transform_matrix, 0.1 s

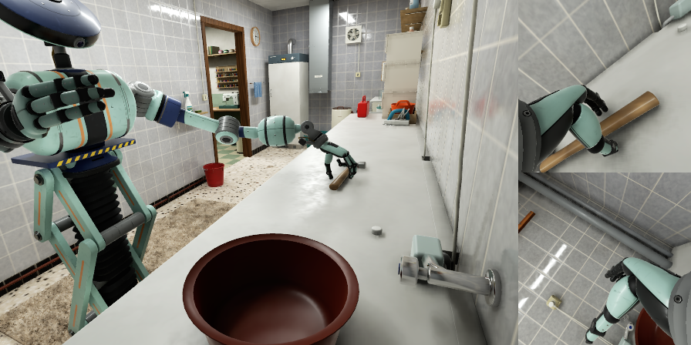R 503 -282 1303, 71 69 15, 68 -72 11, 96, tips 15 -12 123, 21 106 124, 4 106 125, -13 107 122. L 720 493 940, 18 0 -98, -98 7 -18, 60, tips 15 -9 124, 24 -84 126, 6 -85 125, -10 -41 66. Camera 904 -585 1305, -42 86 -30, 90 42 -5
right matrix: -0.184 0.682 0.708 0.503 -0.026 -0.723 0.690 -0.282 0.983 0.109 0.151 1.303; gripper: 0.096; thumb: 0.015 -0.012 0.123; index: 0.021 0.106 0.124; middle: 0.004 0.106 0.125; ring: -0.013 0.107 0.122
left matrix: -0.071 -0.982 0.178 0.720 -0.997 0.071 -0.005 0.493 -0.008 -0.178 -0.984 0.940; gripper: 0.060; thumb: 0.015 -0.009 0.124; index: 0.024 -0.084 0.126; middle: 0.006 -0.085 0.125; ring: -0.010 -0.041 0.066

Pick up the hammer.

right matrix: -0.185 0.682 0.707 0.502 -0.025 -0.723 0.690 -0.281 0.982 0.110 0.151 1.304
left matrix: -0.070 -0.981 0.178 0.720 -0.998 0.070 -0.006 0.493 -0.007 -0.178 -0.984 0.938; gripper: 0.058; thumb: 0.015 -0.011 0.124; index: 0.024 -0.083 0.126; middle: 0.006 -0.084 0.125
